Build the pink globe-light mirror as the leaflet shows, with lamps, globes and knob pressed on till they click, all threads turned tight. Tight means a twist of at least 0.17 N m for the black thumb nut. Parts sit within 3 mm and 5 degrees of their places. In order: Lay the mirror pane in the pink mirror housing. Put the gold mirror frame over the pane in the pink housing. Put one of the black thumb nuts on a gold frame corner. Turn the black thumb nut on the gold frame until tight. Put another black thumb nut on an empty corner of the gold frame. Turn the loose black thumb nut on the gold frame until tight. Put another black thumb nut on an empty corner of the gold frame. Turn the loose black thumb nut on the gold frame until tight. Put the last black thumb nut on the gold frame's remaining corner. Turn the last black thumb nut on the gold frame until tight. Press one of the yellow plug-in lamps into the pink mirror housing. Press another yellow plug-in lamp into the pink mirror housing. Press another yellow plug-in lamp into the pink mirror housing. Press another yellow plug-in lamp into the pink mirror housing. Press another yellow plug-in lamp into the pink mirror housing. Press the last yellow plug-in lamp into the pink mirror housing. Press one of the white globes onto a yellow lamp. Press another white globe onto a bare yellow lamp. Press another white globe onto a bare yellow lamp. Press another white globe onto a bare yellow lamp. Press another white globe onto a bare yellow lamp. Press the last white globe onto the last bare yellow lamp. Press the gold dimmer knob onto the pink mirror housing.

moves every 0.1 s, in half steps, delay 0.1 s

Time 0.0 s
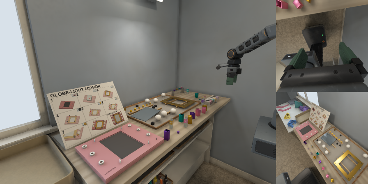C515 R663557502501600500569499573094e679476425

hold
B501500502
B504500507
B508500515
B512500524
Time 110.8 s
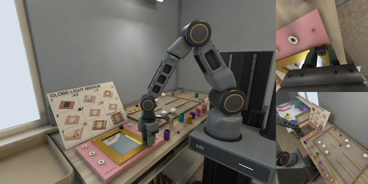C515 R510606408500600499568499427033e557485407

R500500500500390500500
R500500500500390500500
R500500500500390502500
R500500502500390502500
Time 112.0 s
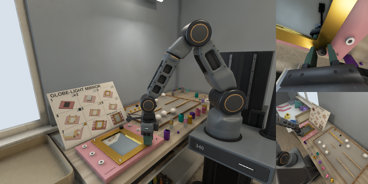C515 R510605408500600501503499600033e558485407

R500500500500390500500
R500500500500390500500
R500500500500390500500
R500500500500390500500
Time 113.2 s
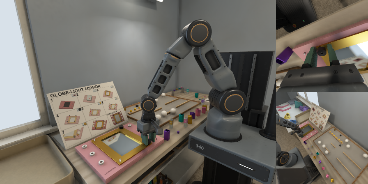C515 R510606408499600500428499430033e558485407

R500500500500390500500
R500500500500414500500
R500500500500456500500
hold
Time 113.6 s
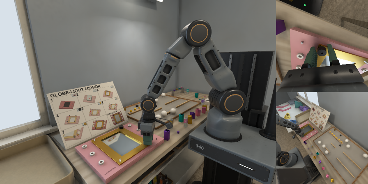C515 R510605408500600500479500402033e558485407

hold
hold
R500500500500500500484
hold
hold
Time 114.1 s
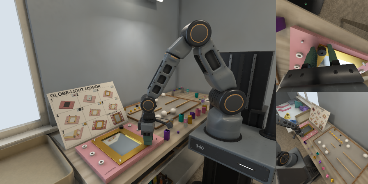C515 R510606408500600500479500402032e558485407

hold
hold
hold
R500498500500524500500
R500500500500566500500
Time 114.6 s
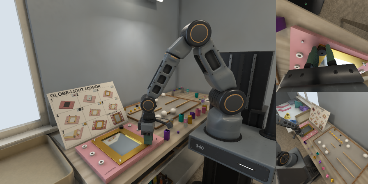C515 R510606408500600500478500402024e558485407

R500500500500596500500
R500500500500608500500
R500500500500610500500
R500500500500610500500
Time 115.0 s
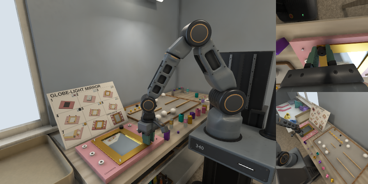C515 R510606408499600500428499430024e558485407

R500500500500610500500
R500500500500610500500
R500500500500610500500
R500500500500610500500
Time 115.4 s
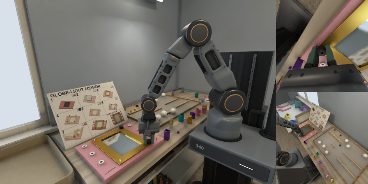C515 R510606408499600500400499502024e558485407

R500500500500610500500
R500500500500610498500
R500500500500610498500
R500500500500610500500
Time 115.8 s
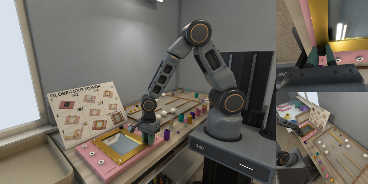C515 R510606408500600501438499579024e557485407

R500500500500612500500
R500500500500610500500
R500500500500610500500
R500500500500610500500
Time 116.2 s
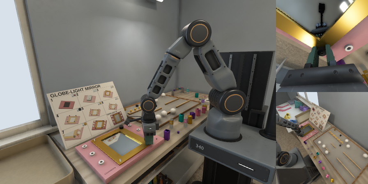C515 R510606408500600501512499599024e557485407

R500500500500610498500
R500500500500610498500
R500500500500610500500
R500500500500610500500
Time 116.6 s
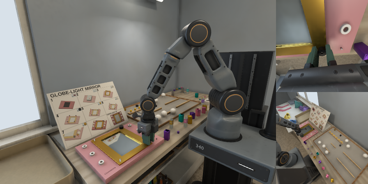C515 R510606408501600500579499561024e557486407

R500500500500610500500
R500500500500610500500
R500500500500610498500
R500500500500610498500
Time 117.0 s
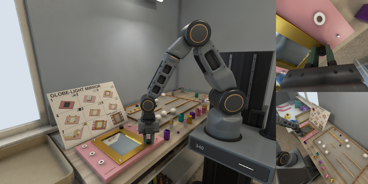C515 R510606408500600500600500497024e557485407

R500500500500610498500
R500500500500610498500
R500500500500610498500
R500500500500610500500
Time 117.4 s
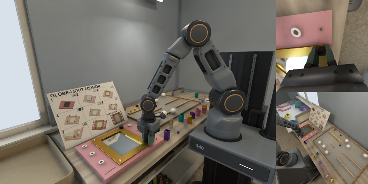C515 R510606408500600499568500427024e557485407

R500498500500588500500
R500498500500546500500
hold
hold
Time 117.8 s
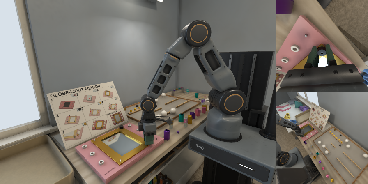C515 R510606408500600499516500401024e557485407

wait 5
R500496500500500500510
hold
hold
hold
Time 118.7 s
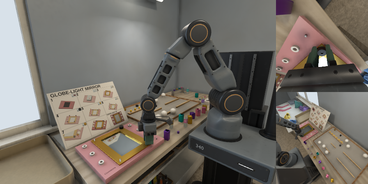C515 R510606408500600499515500401024e558485407

hold
hold
R500502500500476500500
R502502500500434500500
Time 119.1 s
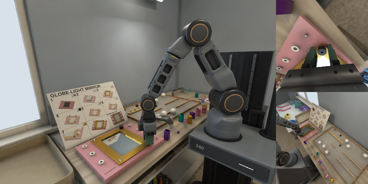C515 R510605408500600499517500401034e558485407

R500500500500404500500
R500500500500392500500
R500500500500390500500
R502500500500390500500
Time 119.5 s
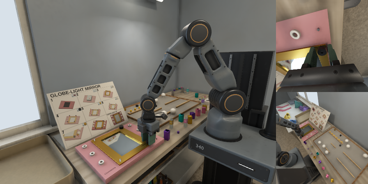C515 R510605408500600500575500434034e558485407

R500500500500390500500
R500500500500390500500
R500500500500390500500
R500500500500390500500
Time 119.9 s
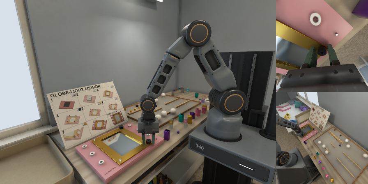C515 R510605408501600500599499516034e557485407

R500500500500390500500
R500500500500390500500
R500500500500390500500
R500498500500390500500
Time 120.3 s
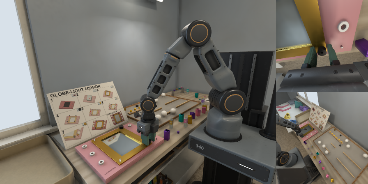C515 R510606408500600501558499581034e557485407

R500500500500390500500
R500500500500392500500
R500500500500390500500
R500500500500390500500
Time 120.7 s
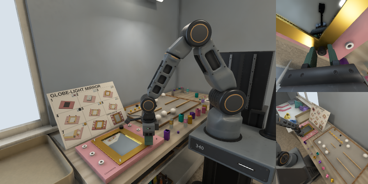C515 R510605408500600501483499599034e558485407

R500500500500390500500
R500500500500390500500
R500500500500390500500
R500500500500390500500
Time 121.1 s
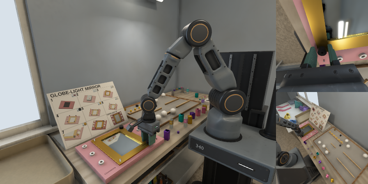C515 R510605408500600501424499565034e558485407

R498500500500390500500
R498500500500390500500
R500500500500390500500
R500498500498390500500
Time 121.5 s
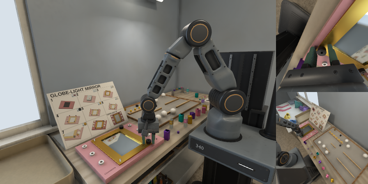C515 R510606408500600501400500492034e558485407

R500498500498390500500
R500500500500392502500
R500500500500390502500
R500500500500390500500
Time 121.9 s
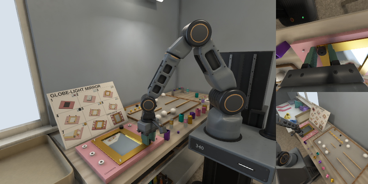C515 R510605408499600500435499424034e558485407

R500500500500414500500
R500500500500456500500
hold
hold
